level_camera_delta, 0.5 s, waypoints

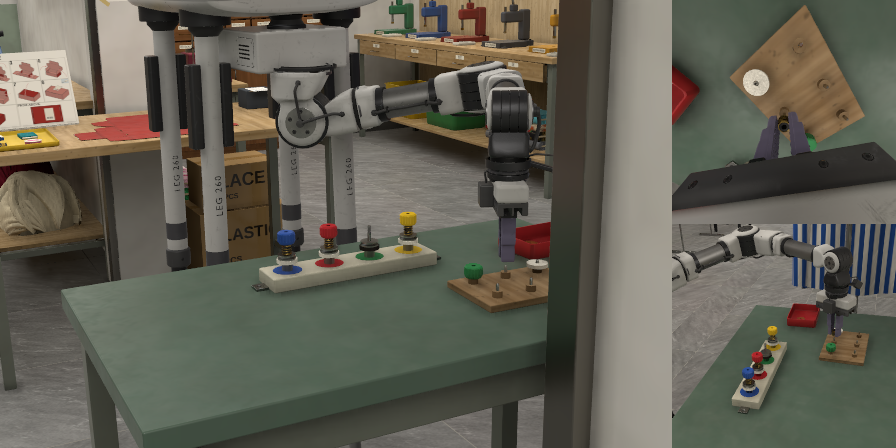R 260 445 1412, 0 100 0, -3 0 -100, 15. Base. Camera 500, -1 27 96, 100 3 0

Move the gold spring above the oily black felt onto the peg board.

R500515500500500500495 B500500500
